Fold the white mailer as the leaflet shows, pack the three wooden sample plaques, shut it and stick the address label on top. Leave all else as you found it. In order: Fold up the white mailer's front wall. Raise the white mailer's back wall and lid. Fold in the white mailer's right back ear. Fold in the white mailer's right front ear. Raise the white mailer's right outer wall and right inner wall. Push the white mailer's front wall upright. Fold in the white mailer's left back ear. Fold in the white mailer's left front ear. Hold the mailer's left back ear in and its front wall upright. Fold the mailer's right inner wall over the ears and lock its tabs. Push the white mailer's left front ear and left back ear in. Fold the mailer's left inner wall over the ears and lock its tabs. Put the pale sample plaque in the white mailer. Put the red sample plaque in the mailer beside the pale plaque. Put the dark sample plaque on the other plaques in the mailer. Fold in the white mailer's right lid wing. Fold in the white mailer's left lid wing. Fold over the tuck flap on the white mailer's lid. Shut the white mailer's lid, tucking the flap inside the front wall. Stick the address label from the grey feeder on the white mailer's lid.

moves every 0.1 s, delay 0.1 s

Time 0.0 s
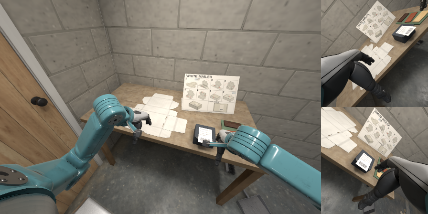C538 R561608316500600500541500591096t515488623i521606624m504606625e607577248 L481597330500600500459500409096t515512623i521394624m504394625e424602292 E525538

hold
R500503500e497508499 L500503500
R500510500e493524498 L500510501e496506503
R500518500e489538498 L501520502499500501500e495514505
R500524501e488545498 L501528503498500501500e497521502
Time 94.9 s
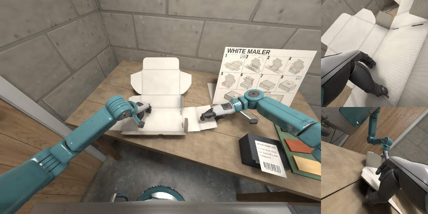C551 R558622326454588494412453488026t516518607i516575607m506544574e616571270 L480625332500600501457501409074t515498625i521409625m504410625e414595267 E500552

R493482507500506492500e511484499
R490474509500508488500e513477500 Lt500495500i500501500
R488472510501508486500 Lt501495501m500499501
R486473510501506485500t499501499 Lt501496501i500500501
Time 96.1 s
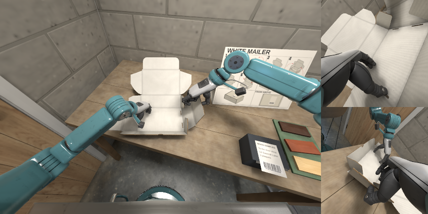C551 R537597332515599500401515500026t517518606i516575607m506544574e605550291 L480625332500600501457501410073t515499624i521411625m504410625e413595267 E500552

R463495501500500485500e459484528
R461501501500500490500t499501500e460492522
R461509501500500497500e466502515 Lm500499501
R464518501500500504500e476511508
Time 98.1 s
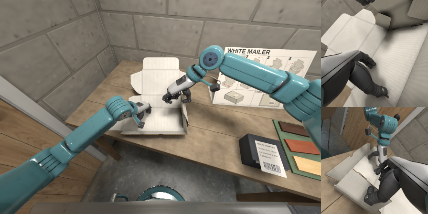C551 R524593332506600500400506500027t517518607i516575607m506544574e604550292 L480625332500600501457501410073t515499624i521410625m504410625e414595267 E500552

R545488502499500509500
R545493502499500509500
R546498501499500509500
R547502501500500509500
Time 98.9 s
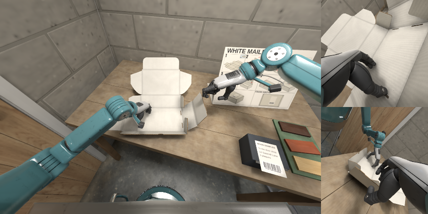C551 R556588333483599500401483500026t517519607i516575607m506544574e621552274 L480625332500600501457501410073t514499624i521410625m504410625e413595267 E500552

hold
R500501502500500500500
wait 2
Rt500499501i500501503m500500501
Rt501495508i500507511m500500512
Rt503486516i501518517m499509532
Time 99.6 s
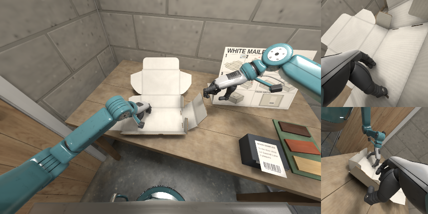C551 R556588333483598500402483500027t517518607i516576610m506544575e622552274 L480625332500600501457501410073t515499624i521410625m504410625e413595267 E500552

Rt499476515i503523513m498538546
Rt498477508i505517505m499559536
Rt499485501m499551517
Rt499493499i502505499m500525501
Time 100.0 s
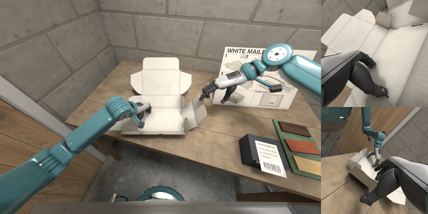C551 R556588333483599500401483500088t516492624i520601625m504589626e622552274 L480625332500600501457501410073t515499624i521410625m504410625e413595267 E500552

Rt499497499m500510499
hold
R496502499500503500500
R487504495499510499500
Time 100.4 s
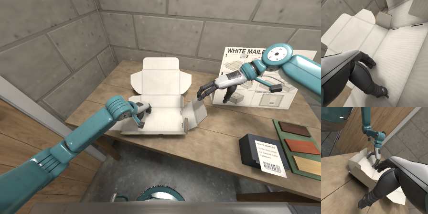C551 R556588333483599500401483500096t516488623i521605624m504606625e622552274 L480625332500600501457501410073t515499624i521410625m504410625e413595267 E500552

R480507491499516498500
R477507489499519498500
R476507488499519499500
R476507489499519499500
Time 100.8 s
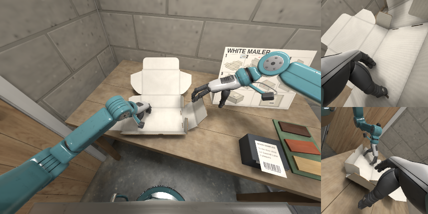C551 R549591329486599502403485520096t516488623i521605624m504607625e624551271 L480625332500600501457501410073t515499624i521410625m504410625e413595267 E500552

R475508489499519499500
R475507489499519499500
R476507489498519499500
R476507489498519499500
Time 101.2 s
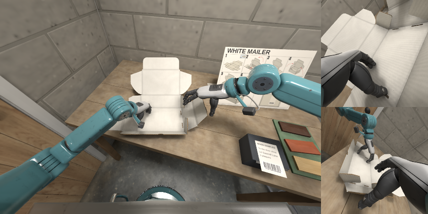C551 R539593324489599505412488546096t516488623i521605624m504607625e625552270 L480625332500600501457501410073t515499624i521410625m504410625e413595267 E500552

R476508489499519499500
R476508489499520499500
R476507490499520499500
R475507490499519499500e474516522
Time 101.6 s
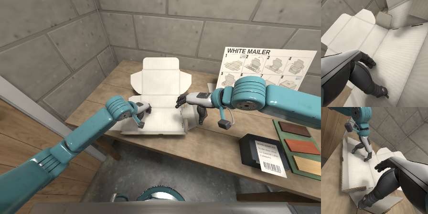C551 R529596318492600506428490568096t516488623i521605624m504607625e620556275 L480625332500600501457501410073t515499624i521410625m504410625e413595267 E500552

R475507490499519499500
R476507490499519498500
R478511491499518498500
R483519495500514499500
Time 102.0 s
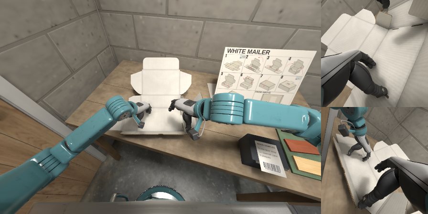C551 R518600313496600506452493587096t516488623i521605624m504607625e603566286 L480625332500600501457501410073t515499624i521410625m504410625e413595267 E500552

R489527501500509499500
R496531508
R499526514
R500510519e501498501
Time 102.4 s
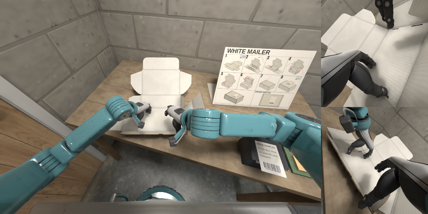C551 R514609313498600506462493592096t516488623i521605624m504607625e598572286 L480625332500600501457501410073t515499624i521410625m504410625e414595267 E500552

R500497523499500500500e500490507
R500496526497500499500
R500503522493500498500
R499514511488500496500t499501500
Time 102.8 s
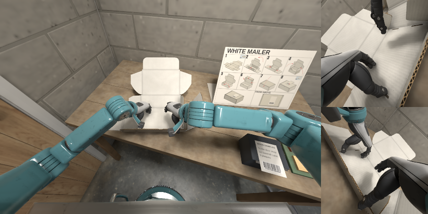C551 R514611322499600504462496592096t516487623i521605624m504607625e597570288 L480625332500600501457501410073t515499624i521410625m504410625e413595267 E500552

R499521502486500495500t499502500
R499522496488500495500t499502501
R500520495490500496500
R499519494491500497500
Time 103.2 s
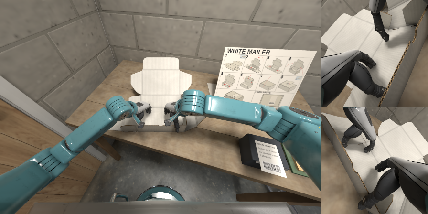C551 R514617323505599487463514592096t515487622i521605624m504607625e593570291 L480625332500600501457501410073t515499624i521410625m504410625e414595267 E500552

R500516495493500497500t499503500
R500509498
Rt500502500
R501507499
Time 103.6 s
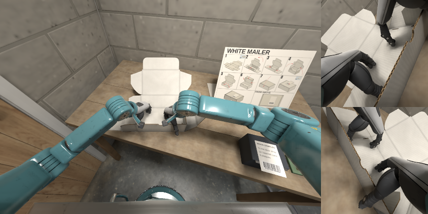C551 R514622321509597479463523590096t515489623i521605624m504607624e590571291 L480625333500600501457501410073t515498624i521410625m504410625e414595267 E500552

R501507499t500501500m501499501
hold
Rt500502500m501499502
Rt500503501
Rt501503501
hold
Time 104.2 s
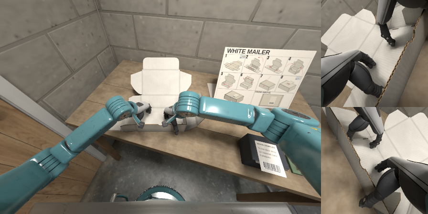C551 R514622321508598480463521591096t515491623i521605624m504606625e591572291 L480625333500600501457501410073t514498624i521410625m504410625e413595267 E500552

hold
hold
hold
hold
hold
hold
Rt500500499
hold
Rt499500500
Rm502500501
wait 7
Rm501500502
hold
hold
hold
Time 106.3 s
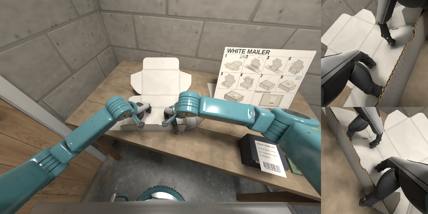C551 R514621321508598481464521591096t516493623i521605624m504606626e591572291 L480625333500600501457501410073t514498624i521410625m504410625e413595267 E500552

Rm501501500
Rt501500500
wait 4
Rt499500500
Rm500501500 L499509498
R501510499 L499491498
R501511499 L498471499499500499500
L495457501499499496500t500501500i500499500m501500500
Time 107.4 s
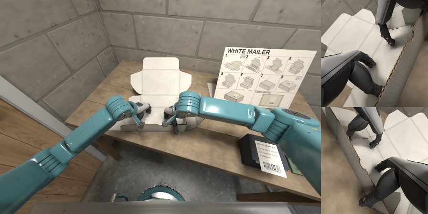C551 R514622321508598481463521591096t516492623i521605624m504605625e591572291 L480622331500600500457500410073t515497624i521410625m504409625e413594268 E500552

L489460500499497494500
Rm501503501 L481470500498494490500
L474478500498493486500
L471483500497492483500
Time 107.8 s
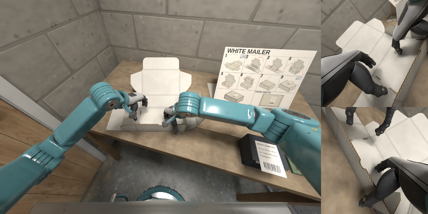C551 R514622321508598481463521591096t516492623i521605624m504605625e591572291 L476608331509600499461503408074t515498624i521409625m504409625e409592269 E500552

Rm501504502 L470486501497492483500
L471490504497492482500
L472495506497492482500
Rm501505501 L474500510497493482500
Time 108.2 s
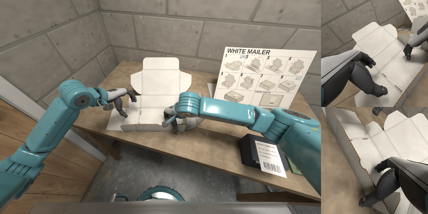C551 R514622321508598481463520591096t516492623i521605624m504605626e591572291 L463601332537593498475508403074t515498624i521409625m505409625e398591257 E500552

R501511497 L476505515498493482500
Rm501506500 L478511519498493482500
L479515522498494482500
Rt500501500 L480517524498494481500
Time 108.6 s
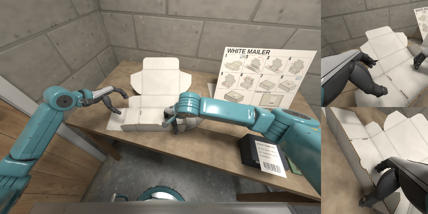C551 R514622321508598482463520591096t516492623i521605624m504605626e591572291 L455602336557582500486510401074t515498624i521409625m505409625e396592251 E500552

Rm501507499 L482519524498494481500
Rt500501500 L484521524498495482500
L488523523498496484500
L497529522498497486500
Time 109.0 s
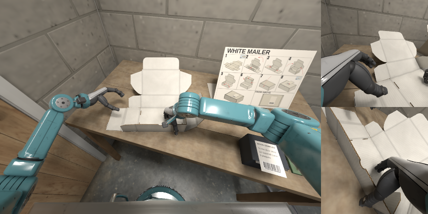C551 R514622321508598481463520591096t516493623i521605624m504606625e591572291 L447609347579561503497509400074t515498624i521409625m505409625e402596252 E500552

Rm501507500 L506534519499498489500
L517532514500499492500
L522524505500500495500
L520508491
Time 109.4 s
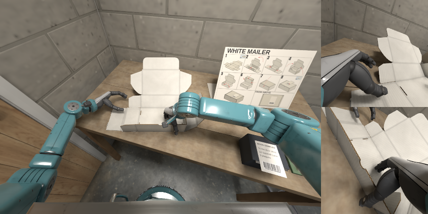C551 R514622321508598481463520591096t516492623i521605624m504606625e591572291 L450620354587549504500509400074t515498624i521409625m505409625e410599256 E500552

Rm501508500 L515493479500500499500
Rt500501501 L513485472
L515482472
L522483478i501501500
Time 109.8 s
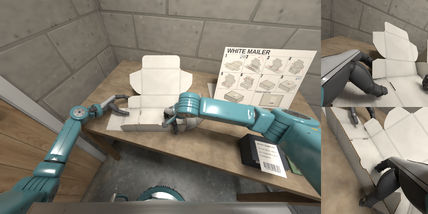C551 R514622321508598481463520591096t516492623i521605624m504606625e591572291 L457619346588547505500509400075t515498624i520408625m505409625e411602249 E500552

L530485488
Rt500501499 L536491498
Rm502508500 L538498506
L537507513i502501501
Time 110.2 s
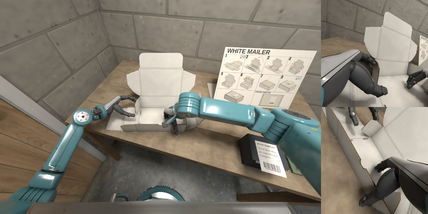C551 R514622321508598481463520591096t516492623i521605624m504606625e591572291 L469613340588547505501509400074t515498624i520408625m505409625e412604244 E500552

L529511513
Rm502509500 L505502504
L481492494i499500499m499499500
L467491490500499500500
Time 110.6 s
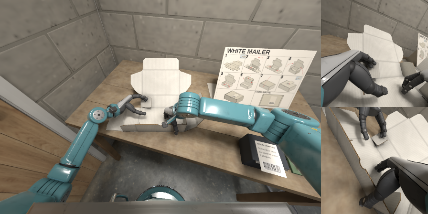C551 R514622321508598482464520591096t516493622i521605624m504606625e591572291 L479614344588546504500509400074t515498624i522409626m505409625e418606248 E500552

L467495492
L480499497499499500500i500499500
L493500500
Rm501510499
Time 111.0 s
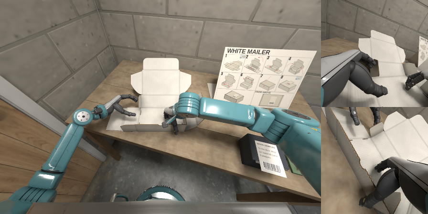C551 R514622321508598482464520591096t516493622i521605624m504606626e591572291 L467611340588547506502508400074t515498624i521409625m504408625e410604244 E500552

hold
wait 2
L500502502
L500503503
hold
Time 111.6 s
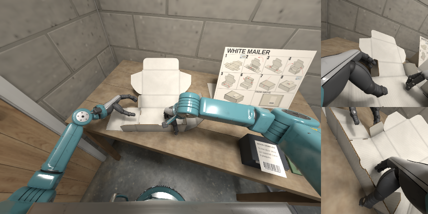C551 R514622321508598482464520591096t516493622i521605624m504606626e591572291 L467611340588547505502508400075t515498624i521408625m504408625e410604244 E500552

hold
Rm502511498
L491502497500498500500
L474505487500494500500
L461507476500490500500
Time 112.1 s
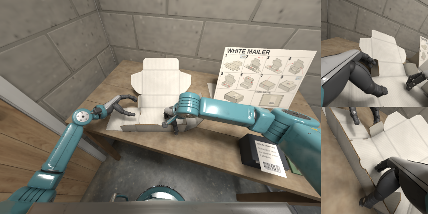C551 R514622321508598482464520591096t516493622i521605624m504606625e591572291 L465612339588547507504509400075t515498624i521408625m504408625e408604239 E500552

Rt499500500 L459506468500488500500
L467505466500489500500
L479503468500491500500
L495502478500493500500e507500468
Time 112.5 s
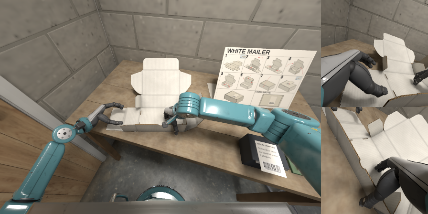C551 R514622321508598481464520591096t516492622i521605624m504606625e591572291 L451614328586547520518509402075t515498624i521408625m504408625e404602223 E500552

L512503494e515507489
Rm502510499 L520503511
L517502525
L515501531
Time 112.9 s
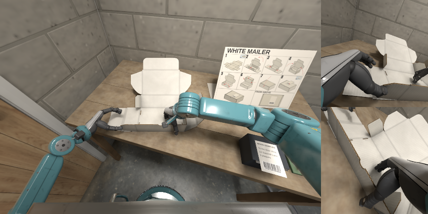C551 R514622321508598481464520591096t516492622i521605624m504607625e591572291 L453614324585547526524509403075t515498624i521408625m504408625e409603217 E500552

L518501531t500499501
L524501527t500498501
Rt500497501 L529501520
Rt500496501m501510500 L533501511
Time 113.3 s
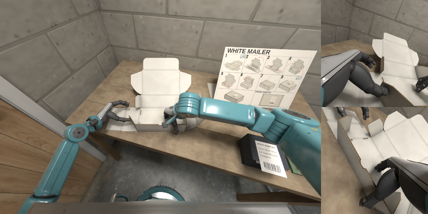C551 R514622321508598481464520591096t515492623i521605624m504606625e591572291 L462614337585547525524509403076t515499624i521408625m504408625e417608232 E500552

Rt500496500 L535501502t501498500
L523500499
L495500502
L474498504
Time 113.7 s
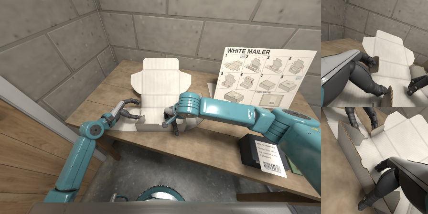C551 R514621321508598482463520591096t515486622i521605624m504607626e591572291 L473614338585547525524509403073t515496625i521408625m504408625e423610233 E500552

Rt500502501 L466493501
L472490498499500499500t501503500i500498500m500498500
Rt501503501m502511498 L482490497499501498500t500503500
L491491499499502497500t500505500i500496500m500496500
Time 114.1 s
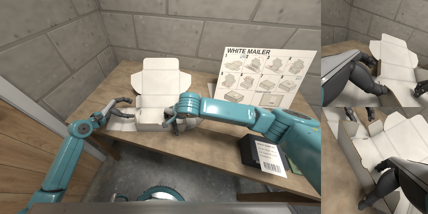C551 R514621321508598482463520591096t515487623i521605624m504606626e591572291 L462611337585547525524508403074t515497625i521408625m504408625e415607232 E500552

R501511499 L497493501499503496500t500504500
L500494502499503495500t500504500i500496500m501496500
L501494502499503495500t500504500i500496500m501496500
Rt500499500 L502493502499503495500t500504500i500496500m500496500
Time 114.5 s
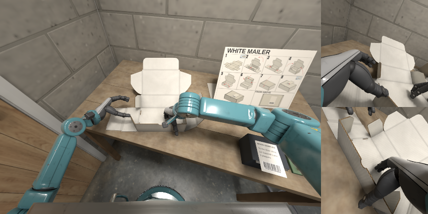C551 R514621321508598482464520591096t516489623i521605624m504606625e591572291 L460607337588542522521506402084t515503625i521403625m504404625e412606233 E500552

L502493502499504496500t500504500i500496500m500496500
L502494502499504496500t500504499i500497500m500496500
Rt500501500 L502495502499503495500t500504499i500497500m500496500
L502494503499503495500t500504499i500497499m500496500
